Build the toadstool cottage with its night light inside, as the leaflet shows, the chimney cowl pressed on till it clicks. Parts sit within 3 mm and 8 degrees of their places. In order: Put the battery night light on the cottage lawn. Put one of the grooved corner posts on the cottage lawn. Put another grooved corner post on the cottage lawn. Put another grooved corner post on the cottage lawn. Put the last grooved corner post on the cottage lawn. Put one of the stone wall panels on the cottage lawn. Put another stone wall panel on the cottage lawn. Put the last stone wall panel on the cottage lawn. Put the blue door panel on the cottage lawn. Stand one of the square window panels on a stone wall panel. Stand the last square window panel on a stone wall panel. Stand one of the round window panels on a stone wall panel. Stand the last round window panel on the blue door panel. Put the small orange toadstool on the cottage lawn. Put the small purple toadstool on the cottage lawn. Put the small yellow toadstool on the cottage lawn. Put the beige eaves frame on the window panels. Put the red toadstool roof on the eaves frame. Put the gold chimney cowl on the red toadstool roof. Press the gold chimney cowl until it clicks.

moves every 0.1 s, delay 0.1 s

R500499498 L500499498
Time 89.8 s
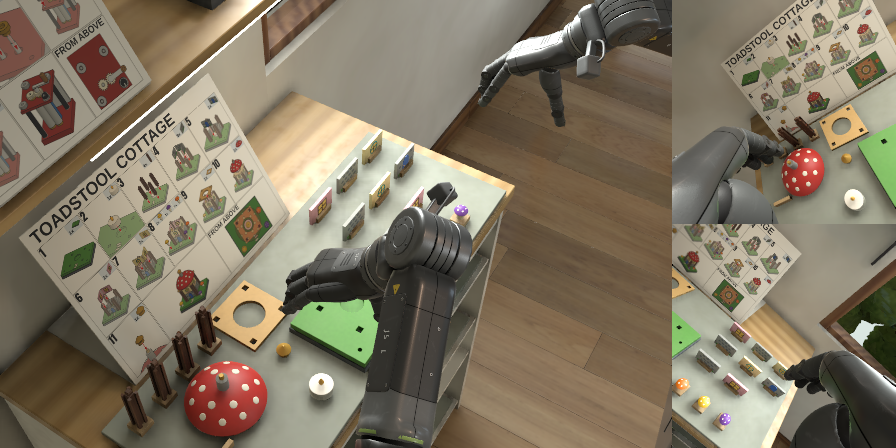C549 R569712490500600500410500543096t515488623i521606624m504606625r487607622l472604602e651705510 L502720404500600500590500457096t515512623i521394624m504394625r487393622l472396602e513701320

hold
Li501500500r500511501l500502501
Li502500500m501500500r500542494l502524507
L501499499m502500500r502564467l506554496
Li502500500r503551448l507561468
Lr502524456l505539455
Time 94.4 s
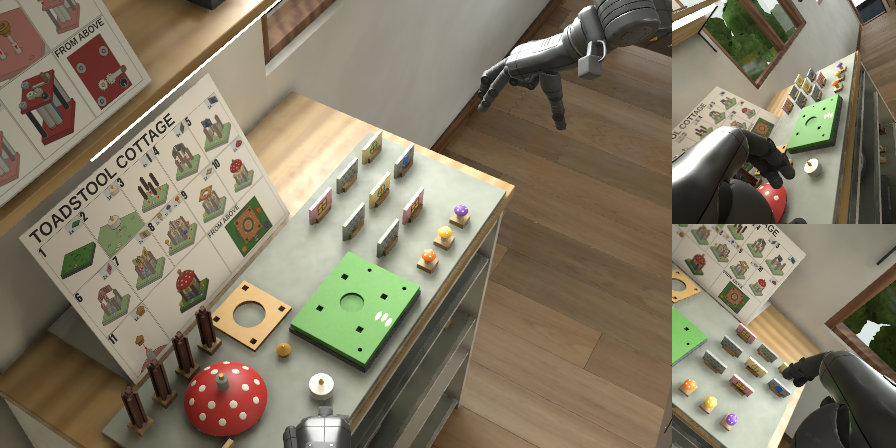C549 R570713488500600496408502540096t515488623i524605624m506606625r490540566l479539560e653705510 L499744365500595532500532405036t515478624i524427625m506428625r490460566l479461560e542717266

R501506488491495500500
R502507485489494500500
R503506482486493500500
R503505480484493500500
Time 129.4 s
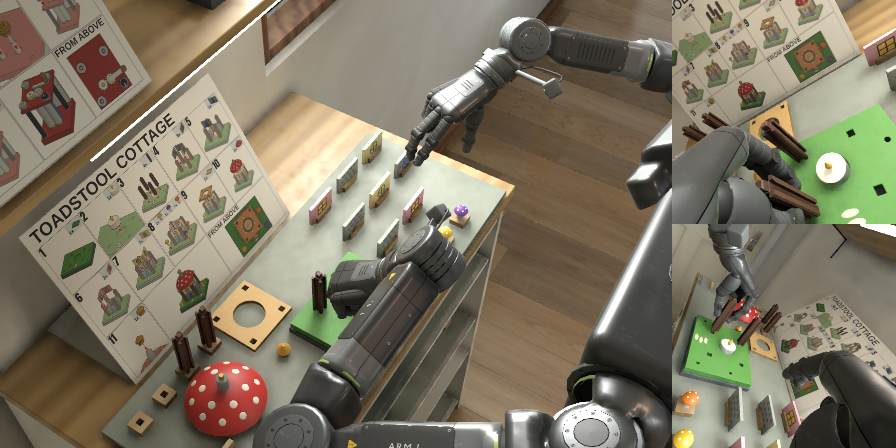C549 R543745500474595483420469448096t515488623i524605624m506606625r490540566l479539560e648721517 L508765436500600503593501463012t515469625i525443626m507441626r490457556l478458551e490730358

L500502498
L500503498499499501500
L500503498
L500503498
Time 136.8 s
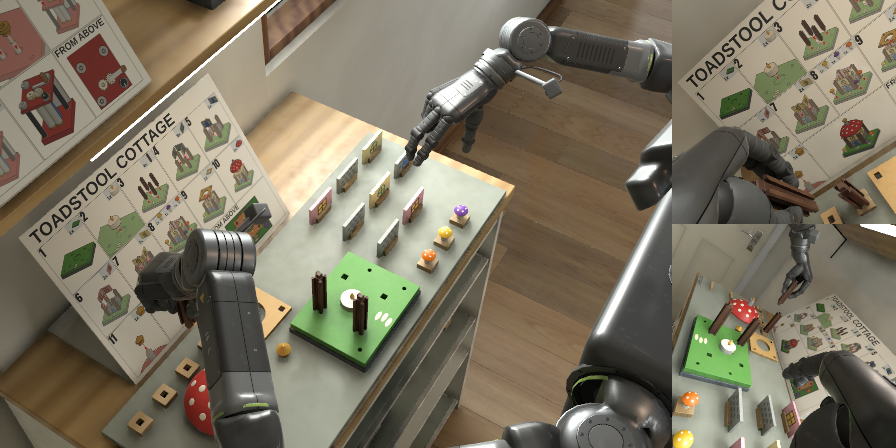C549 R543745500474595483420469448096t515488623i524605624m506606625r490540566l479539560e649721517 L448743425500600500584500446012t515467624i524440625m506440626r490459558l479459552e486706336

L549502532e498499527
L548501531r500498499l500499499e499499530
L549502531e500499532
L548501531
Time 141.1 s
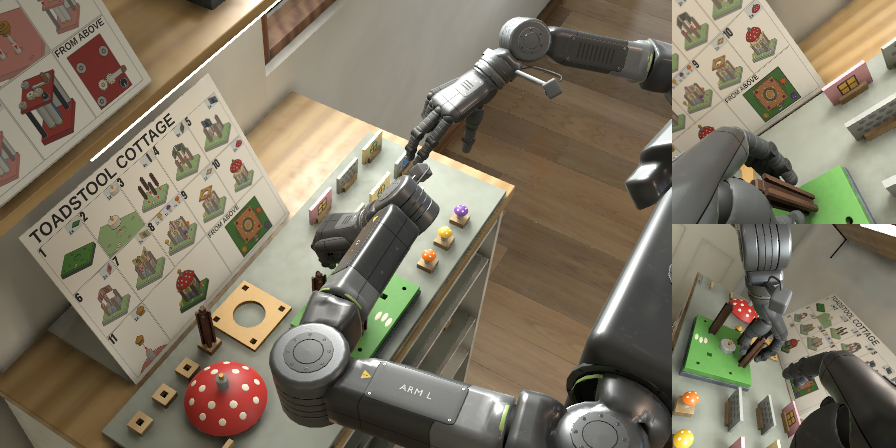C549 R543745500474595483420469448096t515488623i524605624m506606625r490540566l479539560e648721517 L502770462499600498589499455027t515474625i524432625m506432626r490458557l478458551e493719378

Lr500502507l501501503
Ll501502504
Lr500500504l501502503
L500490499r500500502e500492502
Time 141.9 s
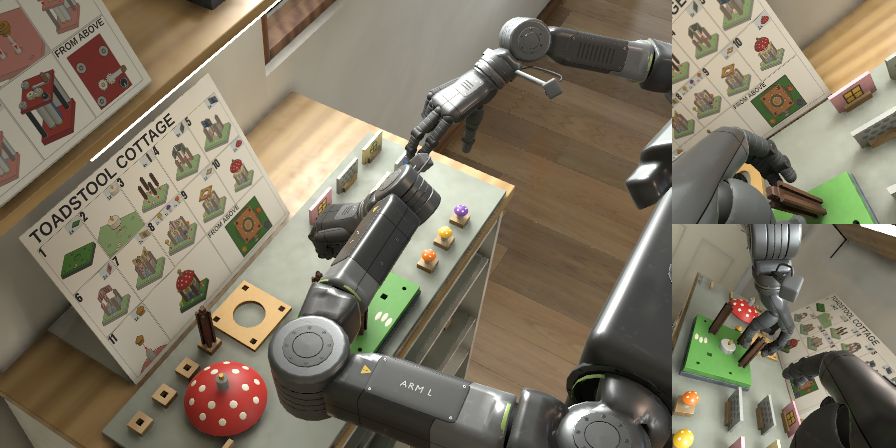C549 R543745500474595483420469448096t515488623i524605624m506606625r490540566l479539560e648721517 L503761462499600498589499455031t515476625i524431625m506430626r491460566l479462559e492712379

L495465496
L482472489
L467482481501502500500
L456492474e486496461
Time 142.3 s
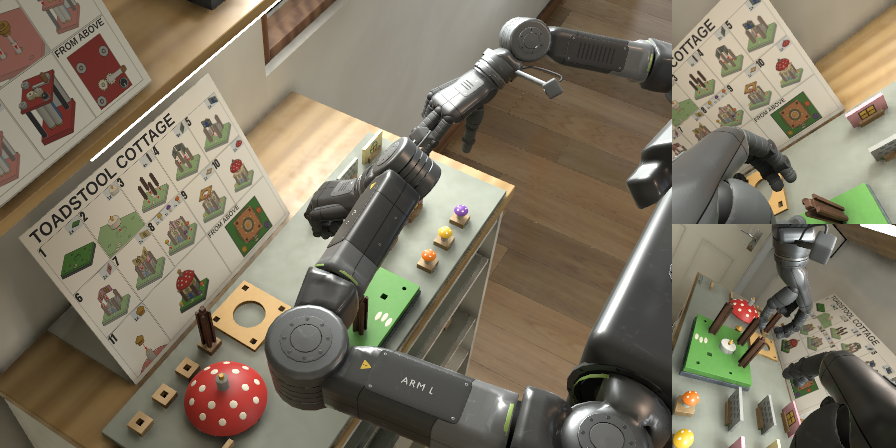C549 R543745501474595483420469448096t515488623i524605624m506606625r490540566l479539560e648721517 L498749459499600498589500455030t515476625i524431625m506431625r491460566l478461560e490707373

L452498471501503500500e488498460
L452501472500503500500e491501462
L452501473501503500500e493503462
L452501472501502500500e495503464
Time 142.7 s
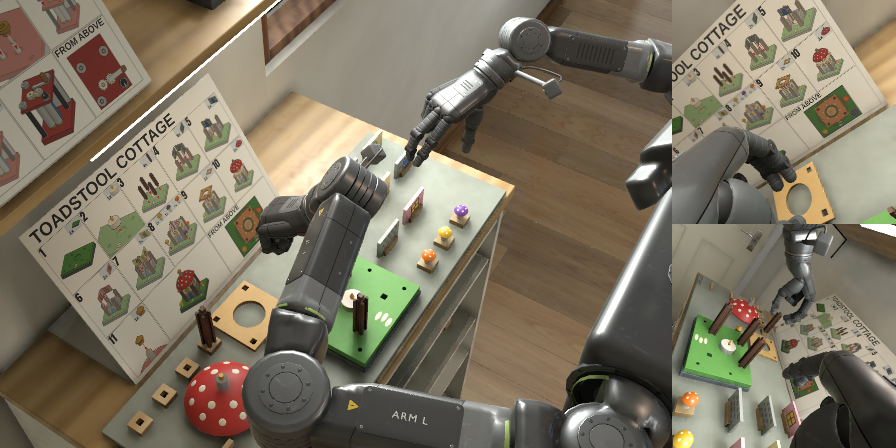C549 R543745500474595483420469448096t515488623i524605624m506606625r490540566l479539560e649721517 L478749448499600498587500451030t515476625i524431625m506431625r491460566l478461560e486707356

L453501472501502500500e497503467
L452501472501502500500
L453505473501503500500
L462512477
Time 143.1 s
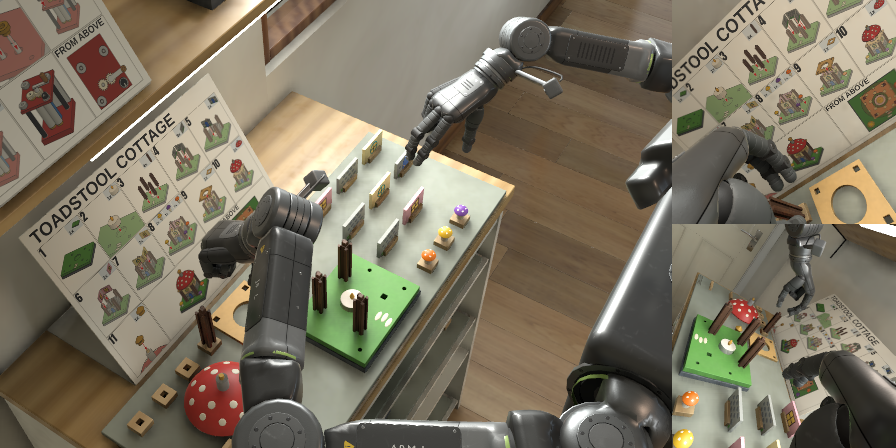C549 R543745500474595483420469448096t515488623i524605624m506606625r490540566l479539560e649721517 L461749439500600500586500448030t515476625i524431625m506431625r491460566l478461560e485708347

L473519483
L486526491500501500500
L495530496
L500529499
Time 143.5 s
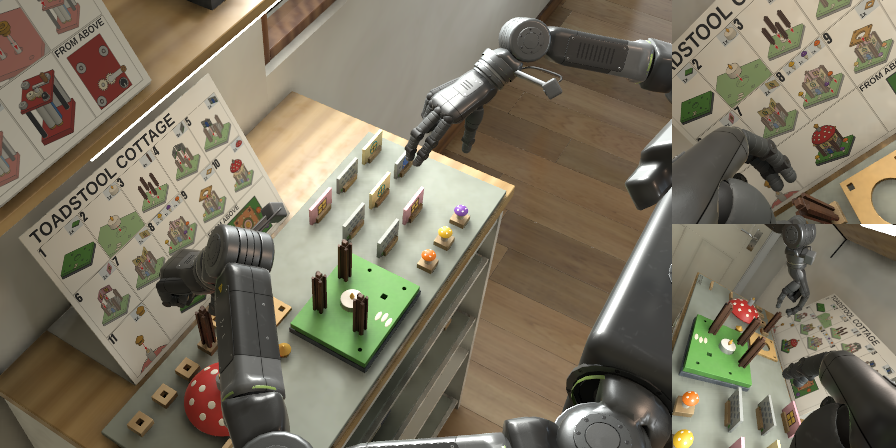C549 R543745500474595483420469448096t515488623i524605624m506606625r490540566l479539560e649721517 L449759432500600500584500446030t515476625i524431625m506431625r491460566l478461560e486714341

L501527499e501509500
L501523499
L501521499
L501514499
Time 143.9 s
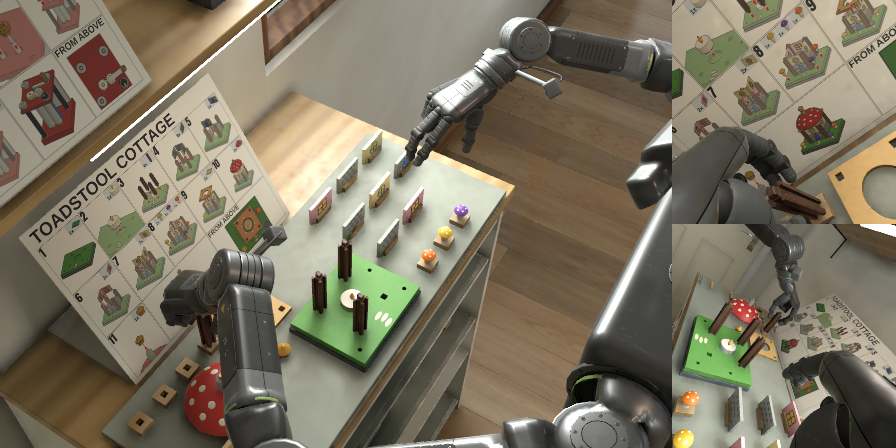C549 R543745500474595483420469448096t515488623i524605624m506606625r490540566l479539560e649721517 L449769432500600500584500446030t515476625i524431625m506431625r491460566l478461560e486718341

L501506499
hold
hold
Lt500495500i500504500m500504500
Lt500494500
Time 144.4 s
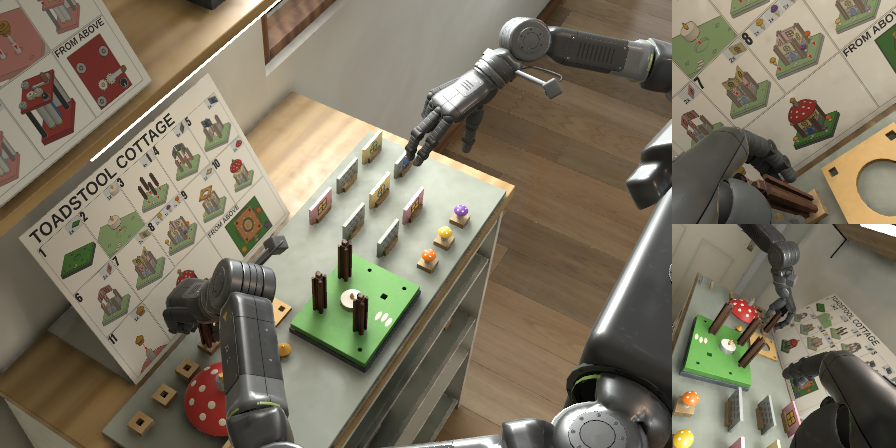C549 R543745500474595483420469448096t515488623i524605624m506606625r490540566l479539560e649721517 L449772432500600500584500446030t515476625i524431625m506431625r491460566l478461560e486719341

Lt500494500i500504500m500504500
Lt500495500i500504500m500504500
Lt500495500i500504500m500504500
Lt500495500i500504500m500504500
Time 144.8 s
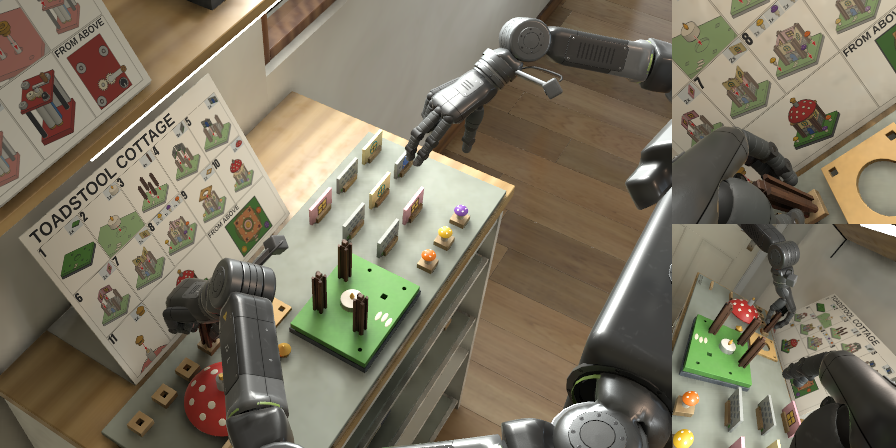C549 R543745500474595483420469448096t515488623i524605624m506606625r490540566l479539560e649721517 L449772432500600500584500446017t515469625i524437625m506437625r491460566l478461560e486719341

Lt500499500i500505500m500504500
Lt500497499i499501500m500501500
Lt501492497i499502499m500502499r500500499l501500499
Lt502487496i499503498m500503498r500500497l501500497
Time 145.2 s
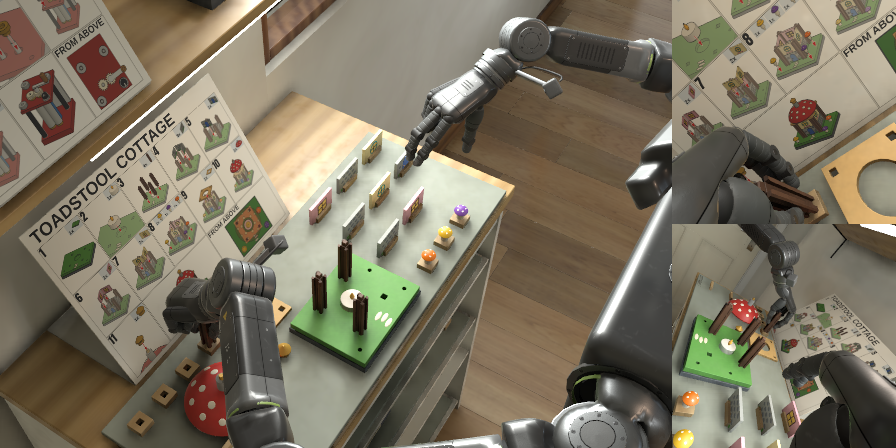C549 R543745500474595483420469448096t515488623i524605624m506606625r490540566l479539560e649721517 L449772432500600500584500446015t515468625i524439626m506439626r491460566l478461560e486719341

L500496499i499505498
L500488499t501490497i499506498m500505498r500500497l501500497
L502479498r500500497l500500498
L508472498l500500498
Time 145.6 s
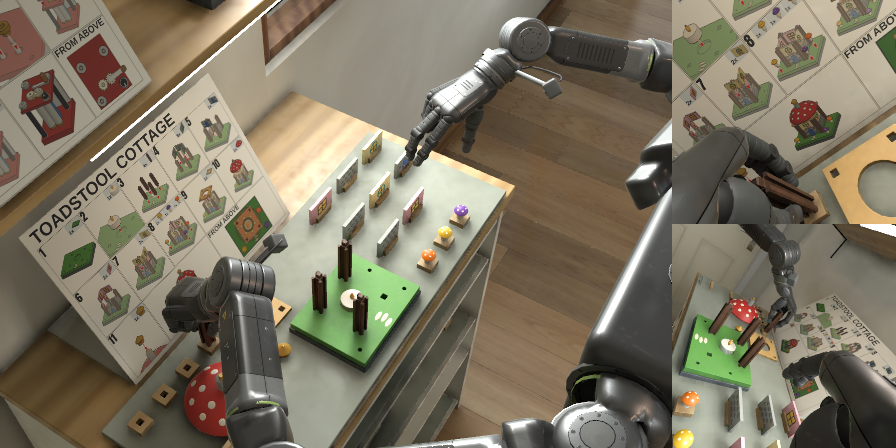C549 R543745500474595483420469448096t515488623i524605624m506606625r490540566l479539560e649721517 L448770432500600500584500446013t515466624i524438625m506438625r491460562l479461556e486717340

L520470496r499500497l500500498
L536471495
L549476493r500499497l500499498e499487491
L555480494
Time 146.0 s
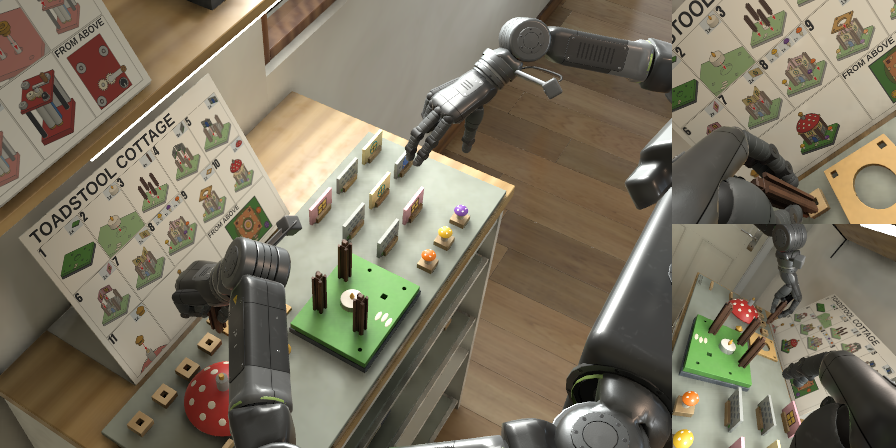C549 R543745500474595483420469448096t515488623i524605624m506606625r490540566l479539560e649721517 L459758431500600500584500446013t515466624i524438625m506438625r490460559l479460554e486713337

L557482496
L558482501m500506498r499499499l500499498
L557482507
L556482514
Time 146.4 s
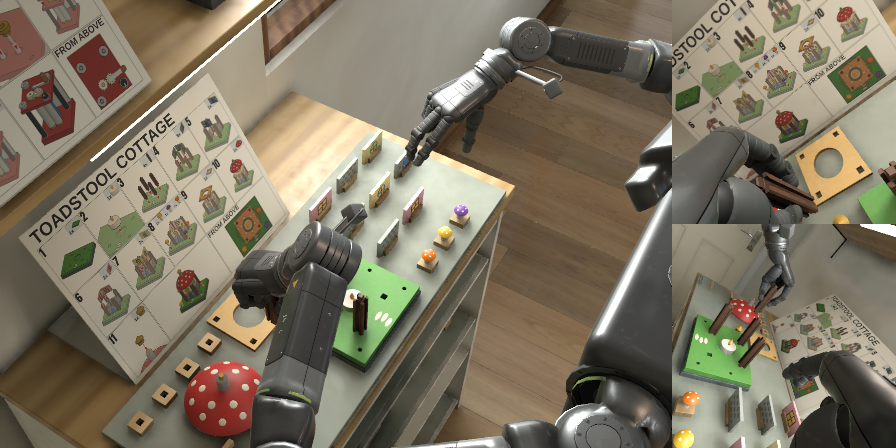C549 R543745500474595483420469448096t515488623i524605624m506606625r490540566l479539560e648721517 L482751430499600500584501446013t515466624i524439625m506438625r490459557l478459552e485710341

L553482520r500499499l500499499e501488542
L550483526e504487550
L547483531e508487555
L546486533e512490557
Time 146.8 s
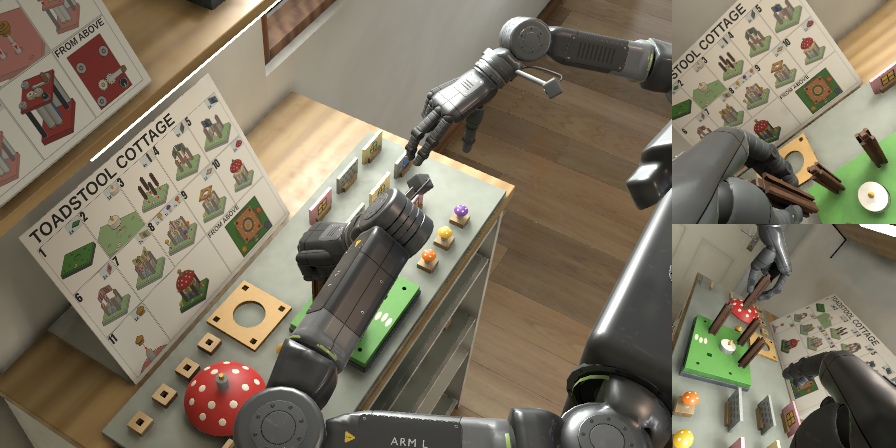C549 R543745500474595483420469448096t515488623i524605624m506606625r490540566l479539560e648721517 L503744440500600500584500446013t515466624i524439625m506438625r490458556l478458551e486705360

L541491531e515492552
L531509522e511502535
L519527512t500492498i500504499m499505498r500499500
L508544504t500493498m499504498
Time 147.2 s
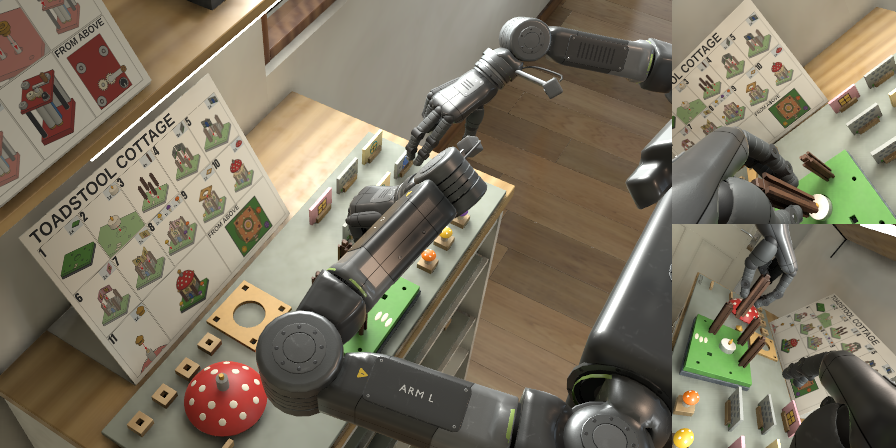C549 R543745501474595483420469448096t515488623i524605624m506606625r490540566l479539560e648721517 L518744451500600499584500446013t515466624i524439625m506438625r490458556l478458551e491705375

L502550500i500503499
L500543498m500504498l501501501
L500530498t501493498
L500513499
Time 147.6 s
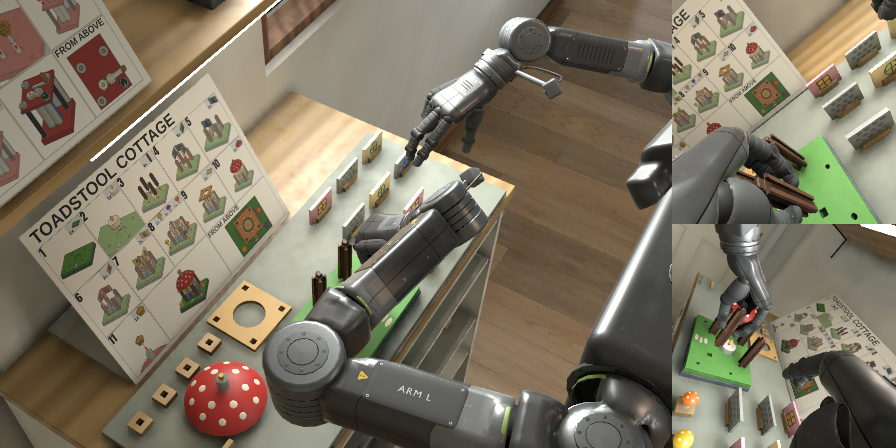C549 R543745500474595483420469448096t515488623i524605624m506606625r490540566l479539560e648721517 L519763452500600499584500446013t514466624i524439625m506439625r490457556l478458551e491716375

hold
hold
L500499498
hold
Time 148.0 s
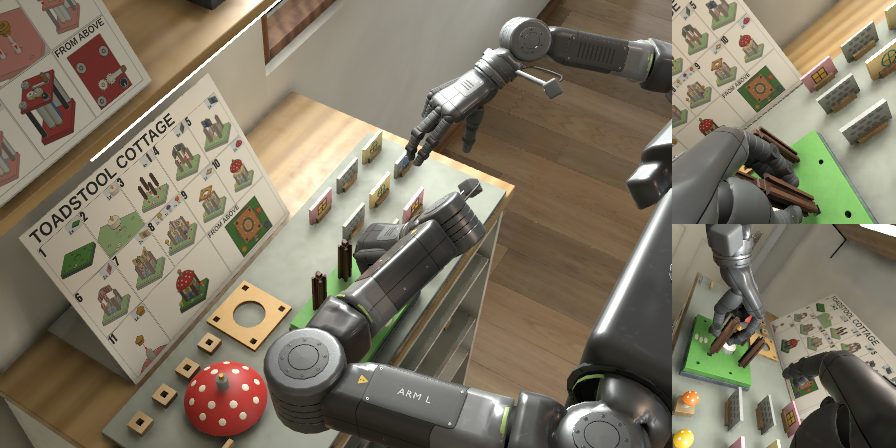C549 R543745500474595483420469448096t515488623i524605624m506606625r490540566l479539560e648721517 L519765452500600500584500446013t515466624i524439625m506439625r490457556l479459551e491716375

hold
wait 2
L500500498500497501500e500497502
L501501497501492501500
L501501497501490501500
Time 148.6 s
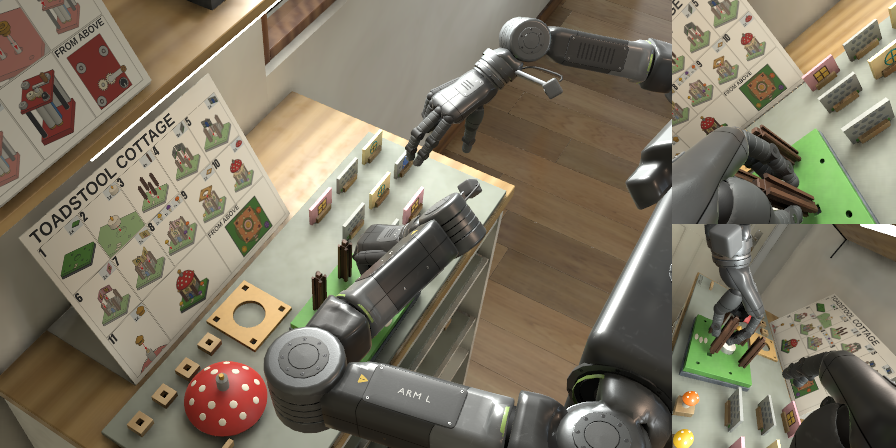C549 R543745500474595483420469448096t515488623i524605624m506606625r490540566l479539560e648721517 L518765452499600500587501450013t515466624i524439625m506439625r490457556l479459551e492716376

L501501498500493500500
L500500499
L500501499
L500502499
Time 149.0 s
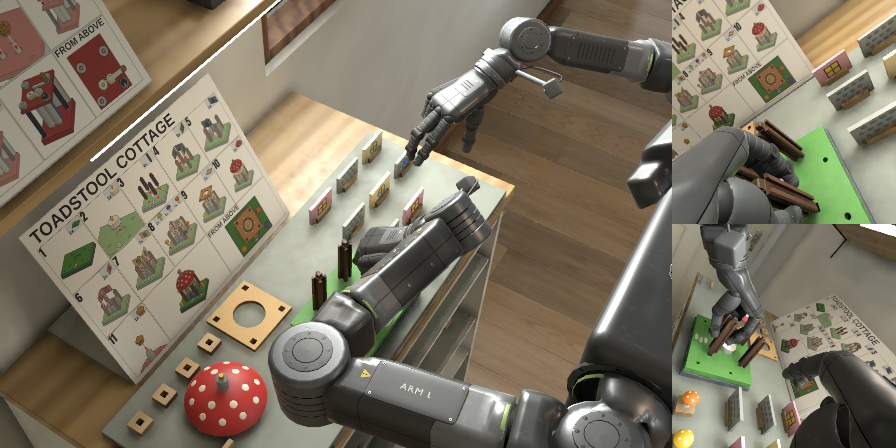C549 R543745500474595483420469448096t515488623i524605624m506606625r490540566l479539560e648721517 L519766452499600500590501456013t515467624i524439625m506439625r490457556l478459551e492717378

L500503499
L501503499
L501504498
L500505498
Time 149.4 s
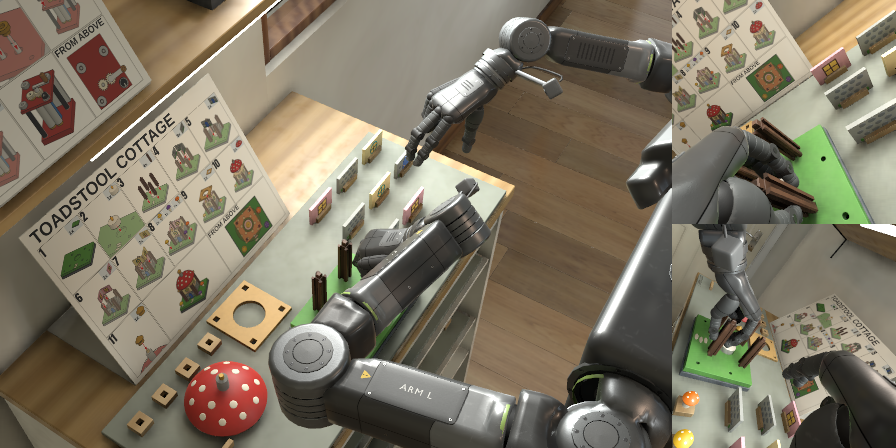C549 R543745500474595483420469448096t515488623i524605624m506606625r490540566l479539560e648721517 L519768452499600500590501456013t515466624i524439625m506439625r490457556l479459551e493718378

L500506498
L500505499
hold
hold
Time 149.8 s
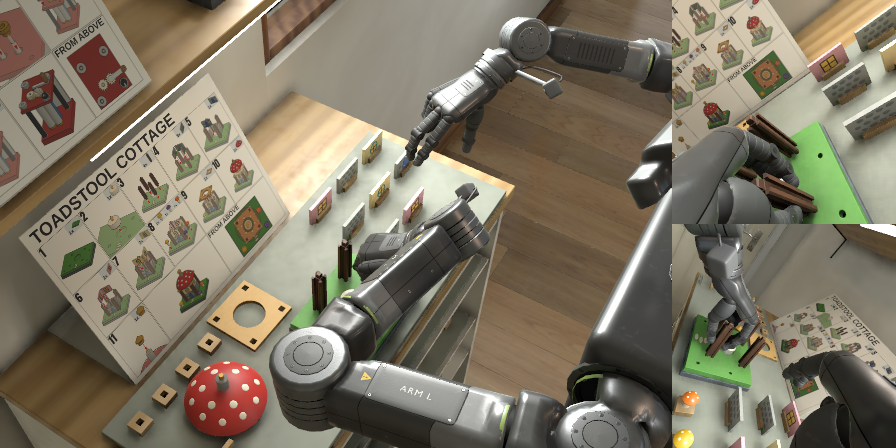C549 R543745500474595483420469448096t515488623i524605624m506606625r490540566l479539560e648721517 L519770452499600500590501456013t515467624i524439625m506439625r490457556l479459551e493719377

Rt500501500i500497501m500499500 Lt502493498i499503499
Rt500506501i500490501m500493500 Lt501497500i499502500m500502500
Rt500512501i500485501m500488500 Lt500501500i500499500m500499500
Rt500514501i500488500m500488500 Lt500501500
Rt500512500i500490500m500488500 Lt500502500i500498500m500498500
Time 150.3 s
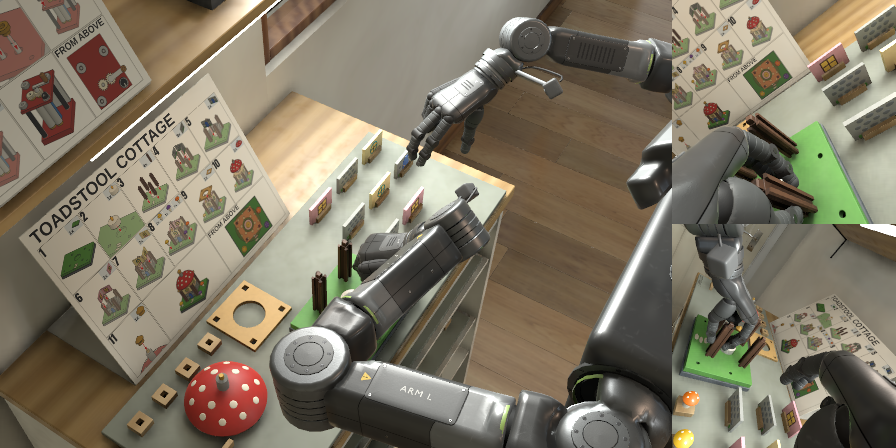C549 R543745500474595483420469448083t515497624i524593626m506597625r490540566l479539560e648721517 L519770452499600500590501456015t515468625i524438625m506438625r490457556l478459551e493719377

Rt500512500i500489500m500488500 Lt500502500i500497500m500498500
Rt500513500i500489500m500488500 Lt500504500i500496500m500496500
Rt500513500i500489500m500488500 Lt500507500i500495500m500494500r500501502l500501502
Rt500511500i500488500m500488500 Li500496500r500502506l500502505
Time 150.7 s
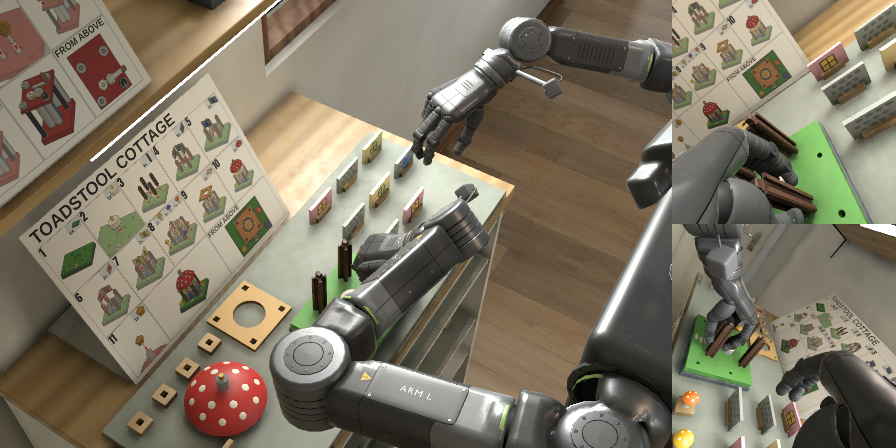C549 R543745500474595483420469448054t515512624i524580626m506583625r490540566l479539560e648721517 L519770452499600500590501456021t514471624i524435625m506435625r490457556l479459551e493719377

Rt500510500i500488500m500488500 Lr500501504l500501504
Rt500509500i500494500m500488500
Rt500509500i500494500m500495500 Li500499500r500500502l500500502
Rt500503500m500495500
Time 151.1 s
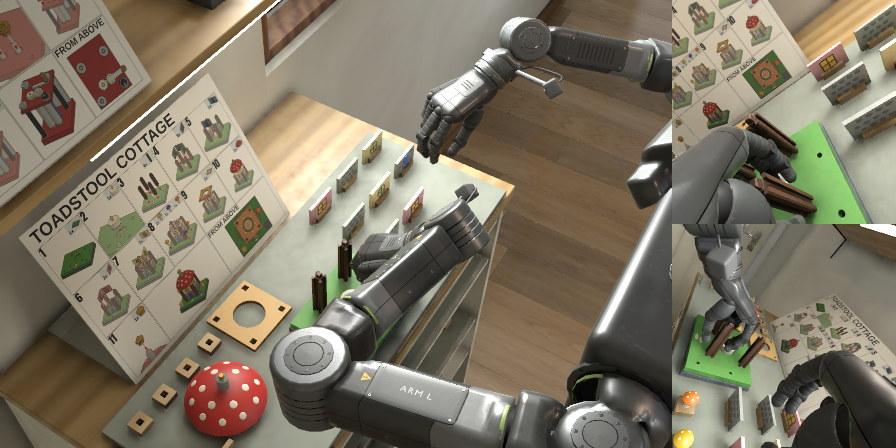C549 R543745500474595483420469448028t515524624i524568626m506568626r490540566l479539560e648721517 L519770452499600500590501456030t514476624i524431625m506431625r490459561l478460556e493719377

Rt500501500i500498500m500499500
Rt500507498i499495498m500494498r500500499l500500499 Lr500500502l501500502
R498501496501503499500t500501500i500499500m500499500r500500499 L500491498r500500502
R494504493503507498500t500501500i500501500r500501500 L500479498r500500502
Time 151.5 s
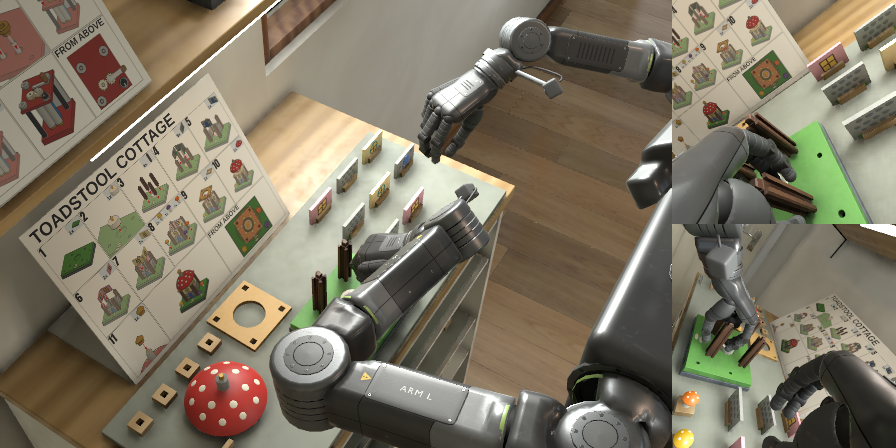C549 R543745500474595483420469449018t515530624i523563625m506563625r490540566l479539559e648721517 L519770452499600500590501456030t514476624i524431625m506431625r490459564l478461558e493719377

R491507490505512497500r500500501 L500469499l500500501e498482502
R489508488506514496500l500500501 L500466499r500501501e497475501
R488509487506515496500 L500469498501503500500r500501501e496469497
R487510487507516496500 L499475496502507501500e495473491
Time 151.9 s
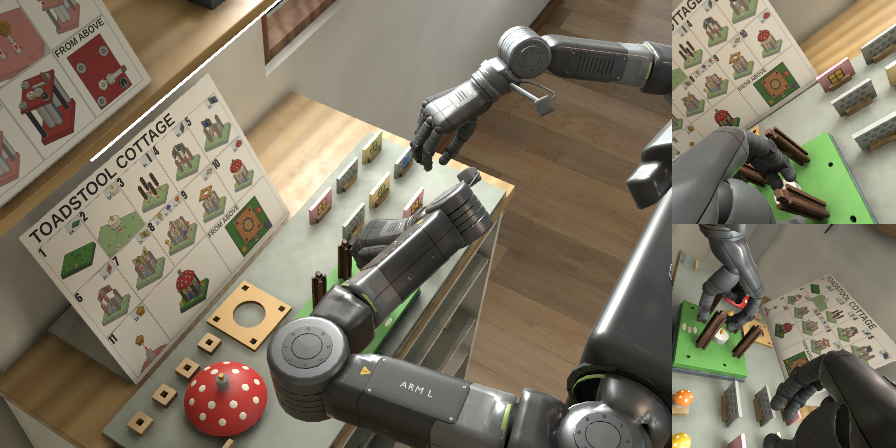C549 R539748497477597494411476461020t515529624i523565625m506564625r490540567l479539560e646721518 L519758452499600500590501455030t514476624i524431625m506431625r490459565l479461559e492710377

R487511486507517495500 L495483490503512501500
R486511486507517495500 L489488483504515502500
R485512486507517496500 L481490472504518502500
R484513485507516496500 L475491464504519502500e486505432
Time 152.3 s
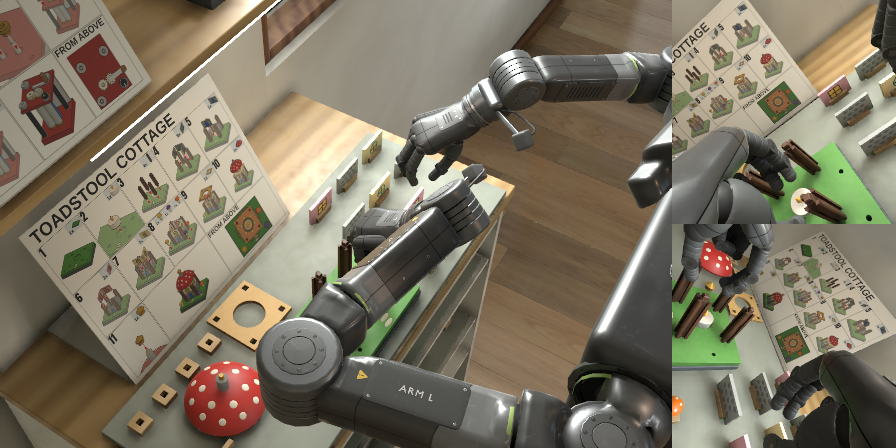C549 R534754493484598507403485481020t515529624i523565625m506564625r490540567l479539560e636726519 L516752447497600505580505440030t514476624i524431625m506431625r490460566l478461559e487705363

R484514485506516496500 L472492459505518502500
R484514486506516496500 L473494460505518502500
R486514487507517495500 L474493463505518503500
R487514488507517495500 L476495466504519502500
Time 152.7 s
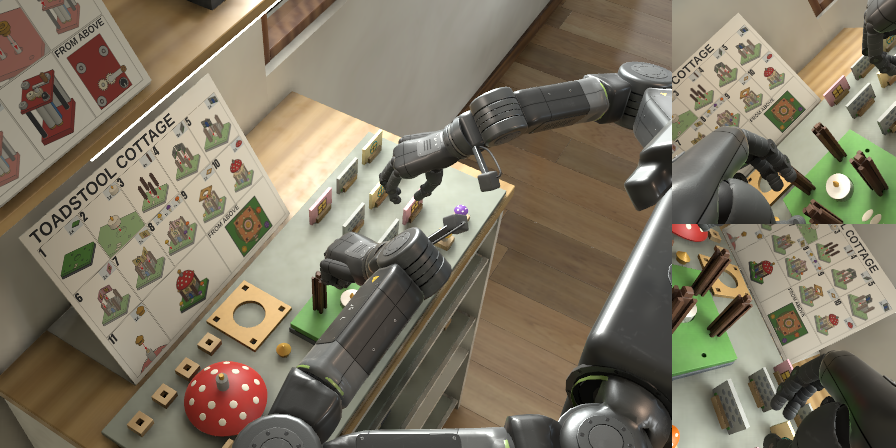C549 R528760488492598519400492503020t515529624i523565625m506564625r490540567l479539560e620733517 L504749432496599512561512422030t514476624i524431625m506431625r490460566l478461559e486708332

R488513490507516495500 L477495467504519502500
R489513491507516495500 L477495466504519502500
R491512492507516495500 L477495466504519502500
R493512493507517496500 L477495467504519502500
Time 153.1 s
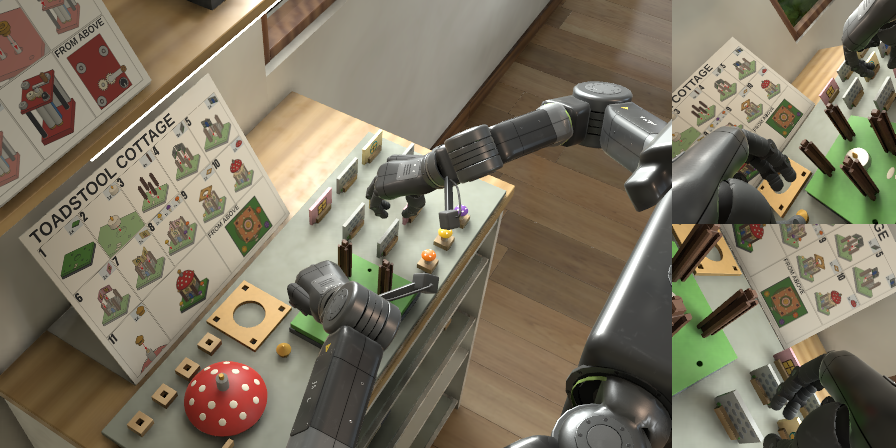C549 R523765484505596528403497525020t515529624i523565625m506564625r490540567l479539560e603738511 L495747418497598519538518409030t514476624i524431625m506431625r490460566l479461559e495708307

R494511495507516496500 L477495468505519502500
R496511496507515496500 L477495468505519503500
R497511497506514496500 L476495468504519503500
R499511498504511497500 L477495469504519503500
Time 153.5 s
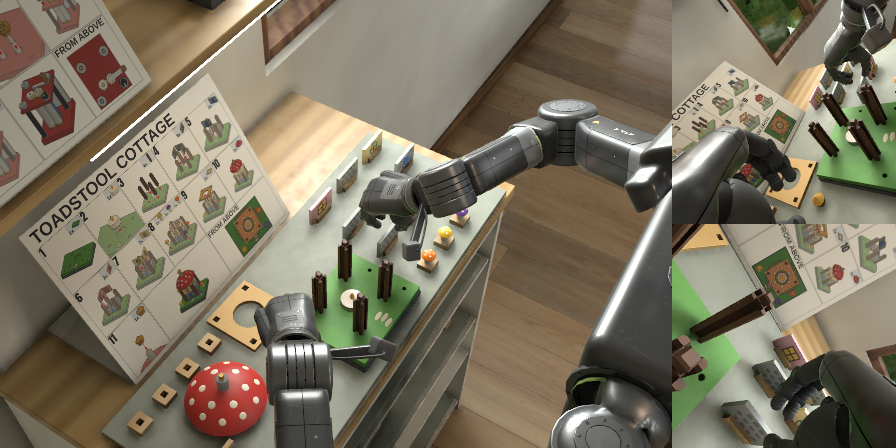C549 R521770482517592535411499546020t515529624i523565625m506564625r490540567l479539560e592742505 L485745405500597526513525404030t514476624i524431625m506431625r490460566l479461559e504708293

R500513500503507498500e491503493 L479495472504518502500
R501517501 L483495475504516502500
R501513501 L490496484503511501500
R502507501
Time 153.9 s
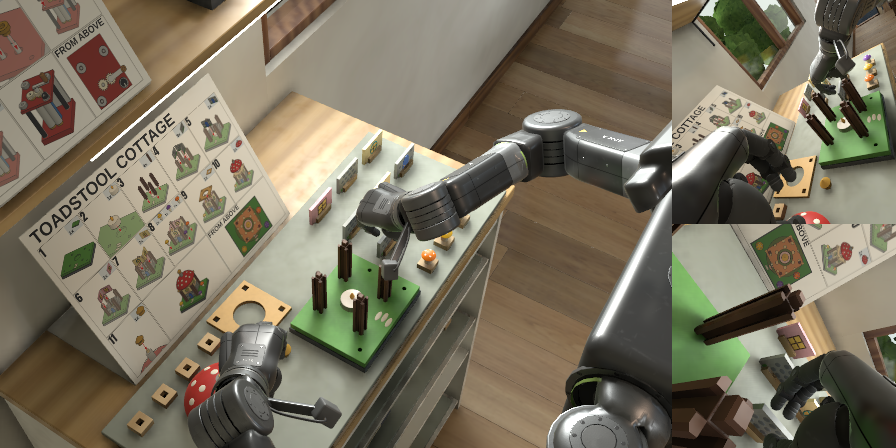C549 R521776482523590536416499554020t515529624i523565625m506564625r490540567l479539560e590743503 L476744394503595531490531405030t514476624i524431625m506431625r490460566l479461559e507709289

hold
hold
hold
hold
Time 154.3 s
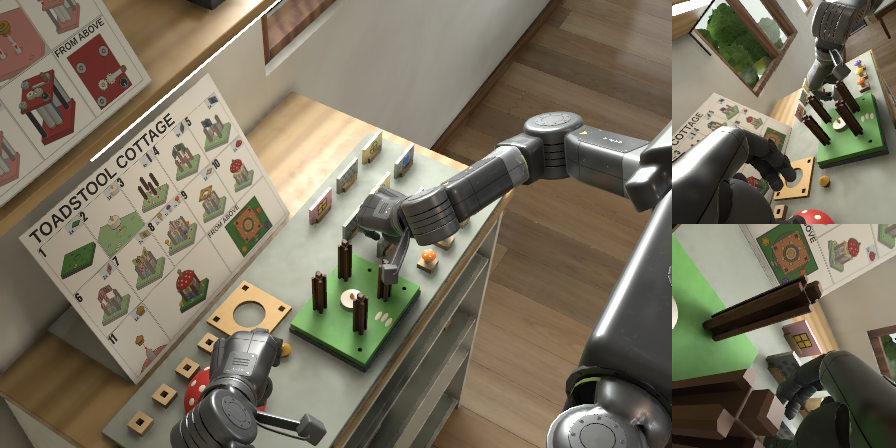C549 R521777482522591536416499554020t515529624i523565625m506564625r490540567l479539560e590744503 L476743393504595531488531406030t514476624i524431625m506431625r490460566l479461559e507709289

R501498500
L502498502
R502498500 L503498503
hold
hold
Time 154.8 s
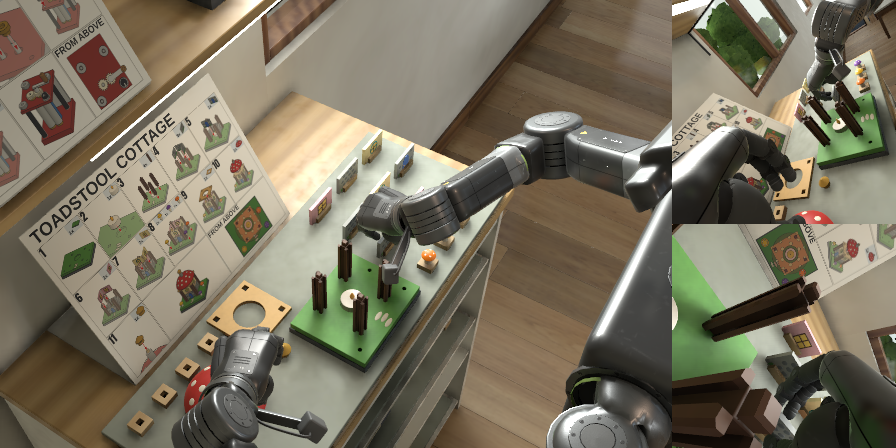C549 R521777482522591536416499554020t515529624i523565625m506564625r490540567l479539560e590744503 L477743394504595531488531406030t514476624i524431625m506431625r490460566l479461559e507709290

L501499500
hold
R500499501
hold
R500499500
hold
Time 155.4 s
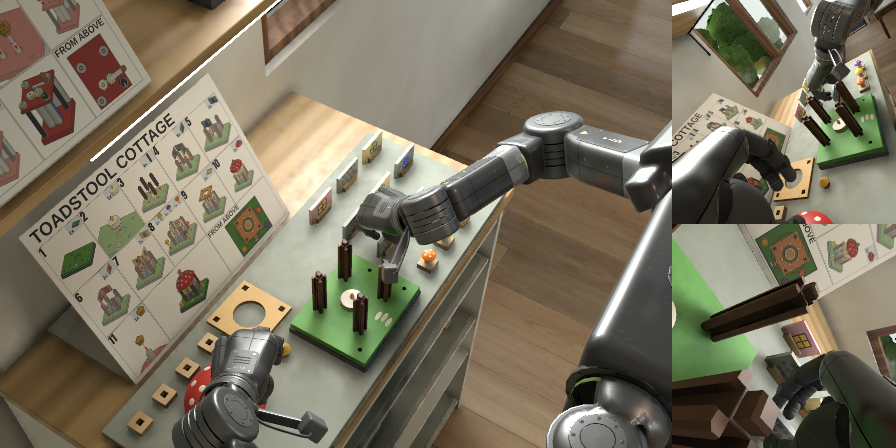C549 R521777482522591536416499554020t515529624i523565625m506564625r490540567l479539560e590744503 L476743394504595531488531406030t514476624i524431625m506431625r490460566l479461559e507709290

hold
R501500501
Rt500502500i500498500m500498500
Rt500505500i500495500m500495500
Rm500495500
Rt500504500i500495500m500495500
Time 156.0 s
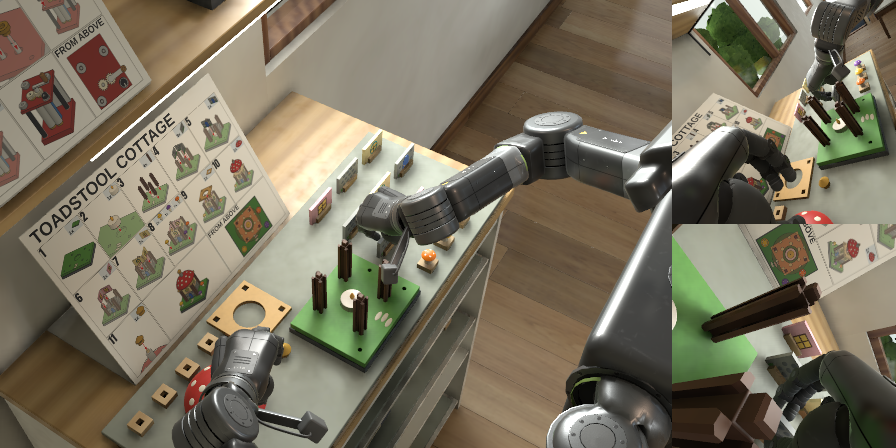C549 R521777482522591536416499554013t515533624i524561625m506560626r490540567l479539560e590744503 L476743394504595531488531406030t514476624i524431625m506431625r490460566l479461559e507709289

Rt500504500i500495500m500495500
Rt500504500i500495500m500495500
Rt500504500i500495500m500494500
Rt500504500i500495500m500494500
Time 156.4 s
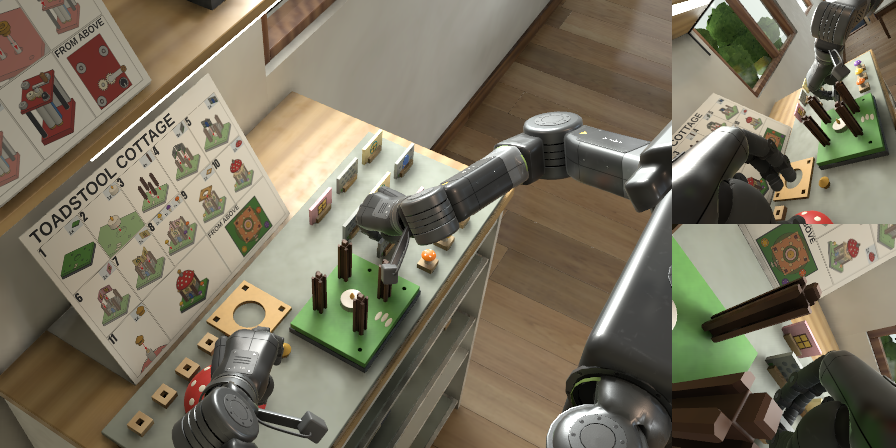C549 R521777482522591536416499554004t515536625i524556626m506555626r490540567l479539560e590744503 L476743393504595531488531406030t514476624i524431625m506431625r490460566l479461559e507709289

Rt500501500i500498500m500499499
Rt500506498i499498499m500498498r500500498l500500499
R502499500t501508497i499497498m500497497r500500497l501500497
R502492500
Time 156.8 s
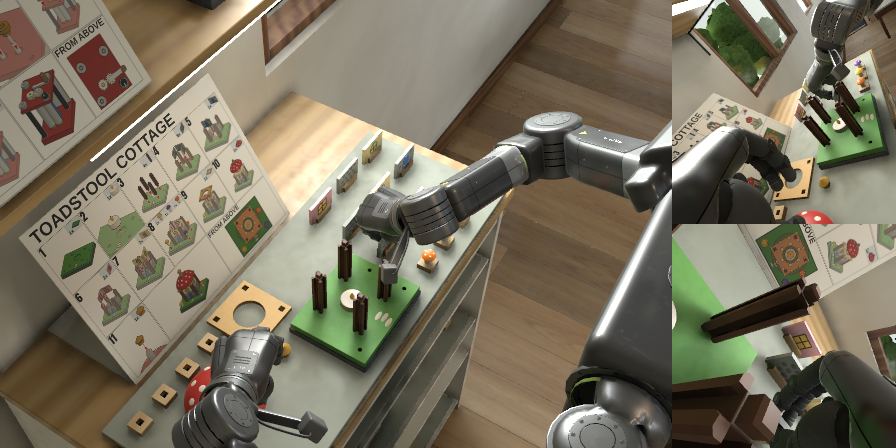C549 R521777482522591536416499554002t515537624i524555626m506555626r490540565l479539559e590744503 L476743394504595531488531406030t514476624i524431625m506431625r490460566l479461559e507709290

R501485500t501508497i499495498m500495498r500500497l501500497
R501478500t500508498r500500497l500500497
R501475498r500500497
R500467490e484473504
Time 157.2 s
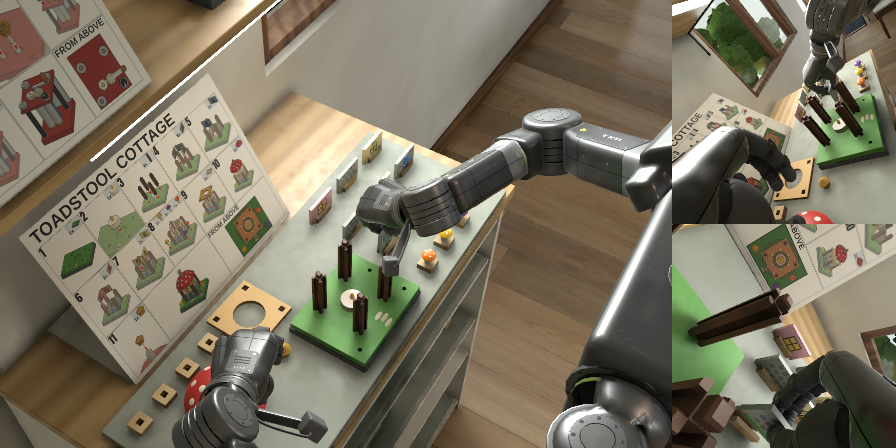C549 R521769482522591536416499554002t515537624i523554625m507554626r490540561l479539555e588741503 L476743394504595531488531406030t514476624i524431625m506431625r490460566l479461559e507709290

R499461479r500501497l500501498e474446507
R499463467e466431501
R499471459e465434492
R492476457e463447479
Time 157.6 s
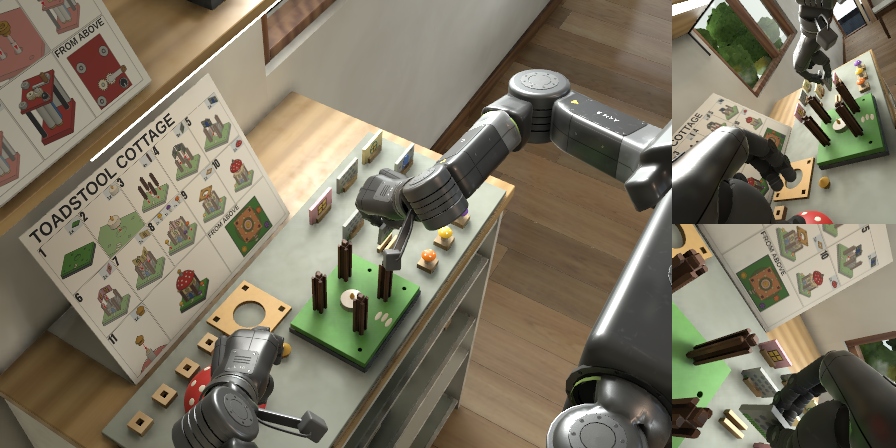C549 R520756469522590537415499553002t515537625i523554625m507554626r490541559l479540553e576717503 L476743394504595531488531406030t514476624i524431625m506431625r490460566l479461559e507709289

R482477460r500501499l500501499e465459473
R470477468e468460469
R462480478e474458469
R459483487e480458470
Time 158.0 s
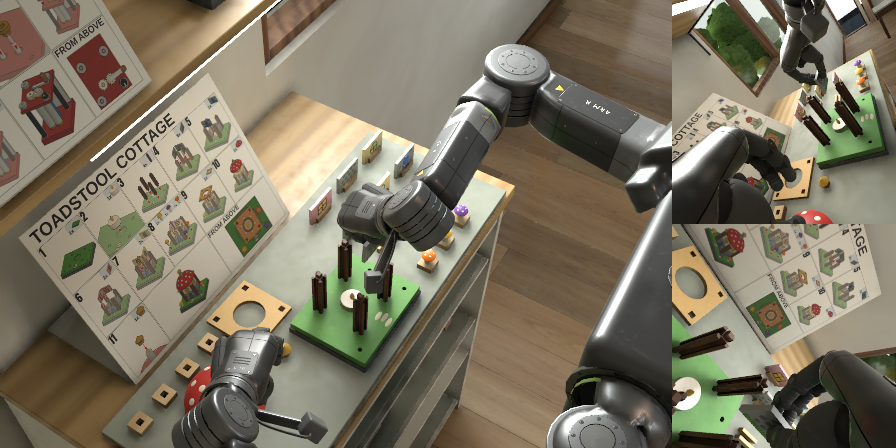C549 R509747456523590536416499554002t515537625i523554625m507554626r490541558l478541552e563700491 L476743393504595531488531406030t514476624i524431625m506431625r490460566l479461559e507709290

R462488491e484473473
R474496495e489491482
R487505498e493501490
R497507501e498504498
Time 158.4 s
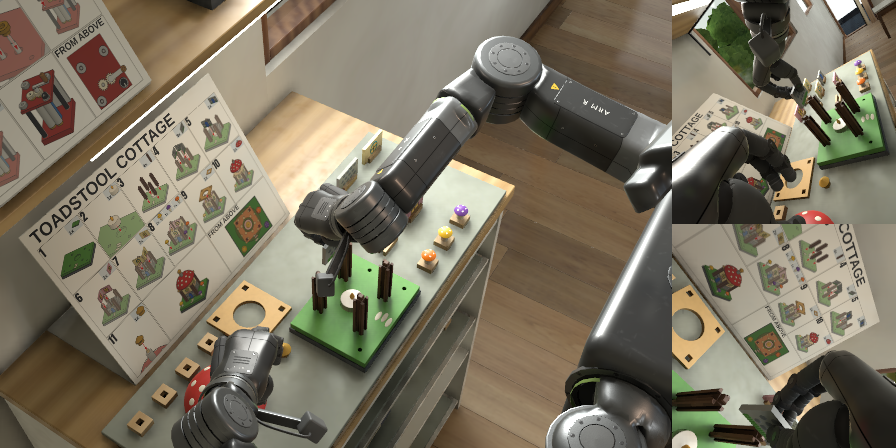C549 R497746453523590536416500554002t515537625i523554625m507554626r490542558l478541552e558693483 L476743393504595531488531406030t514476624i524431625m506431625r490460566l479461559e507709290

hold
hold
hold
hold
R501501500500500499500t501508497i500496499r499501499
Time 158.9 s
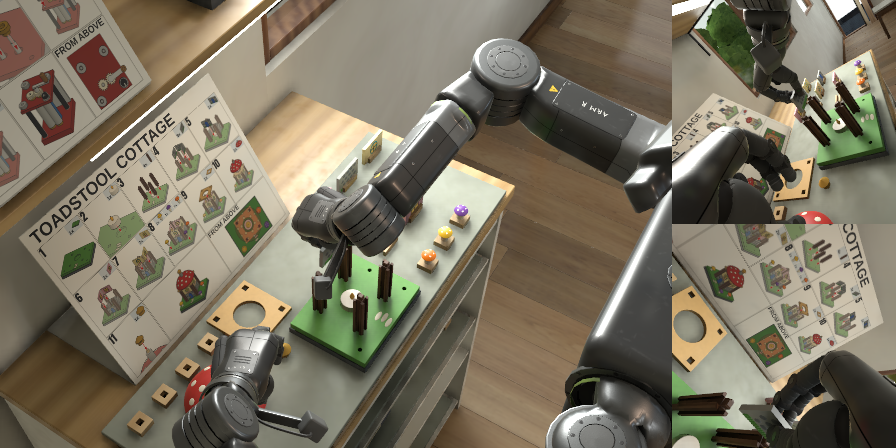C549 R497746453522591536416499554002t515537625i523554625m507554626r490542558l478541552e558694483 L476743394504595531488531406030t514476624i524431625m506431625r490460566l479461559e507709290

R500504500500499498500
R500505499500499498500
R500505499500499498500
R501503500
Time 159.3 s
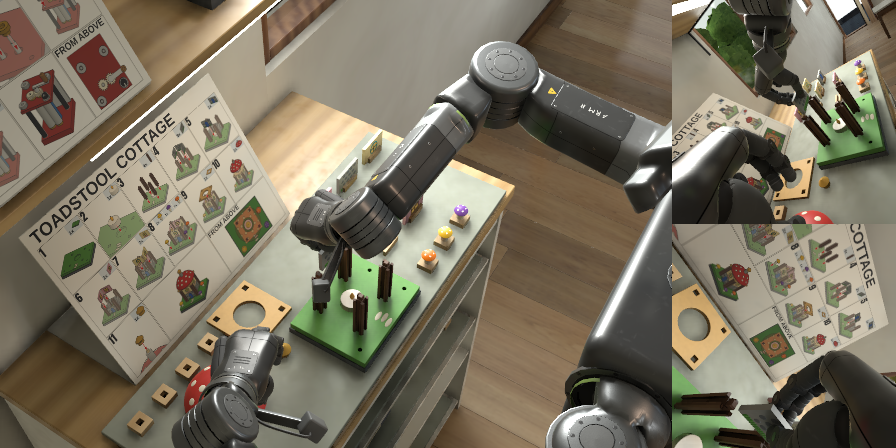C549 R496748453524590536415501553002t516537624i524554626m507554626r490542557l478541552e557695482 L476743394504595531488531406030t514476624i524431625m506431625r490460566l479461559e507709290

R502503501
R502502501
R502503501
R501504500
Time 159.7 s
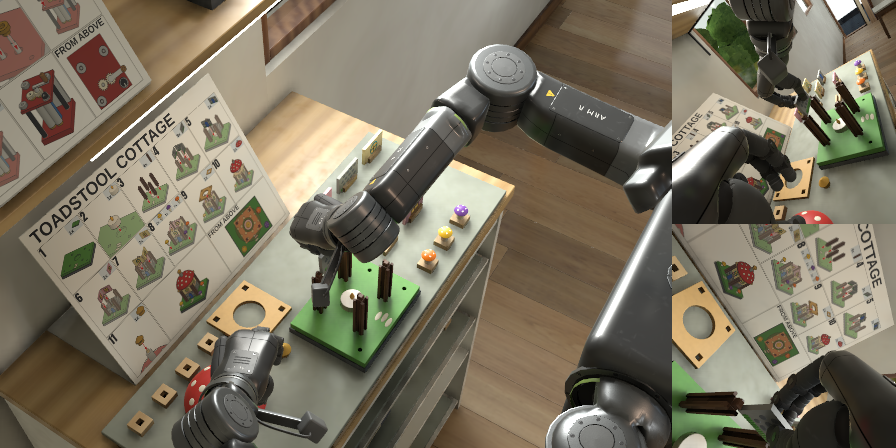C549 R496750453525590537415502552002t516537624i524554626m507554626r490542557l478541552e557696482 L476743394504595531488531406030t514476624i524431625m506431625r490460566l479461559e507709290

R501505500
R501504500
hold
hold
